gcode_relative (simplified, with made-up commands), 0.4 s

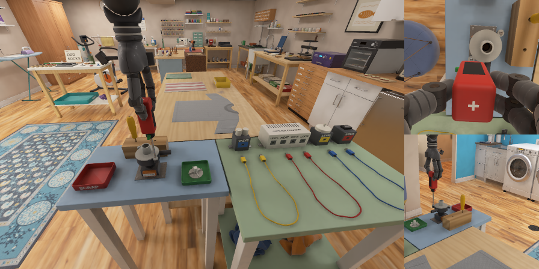R 591 143 299, 1 0 -100, 100 4 1, 35, tips 0 -28 176, 15 30 178, -15 29 178. Base. Camera 141 -7 501, 83 -4 -55, -5 -100 0

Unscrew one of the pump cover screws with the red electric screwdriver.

G91 G1 X0.4 Y-0.4 Z1.4 A0.0 B0.0 C0.0 S20.3
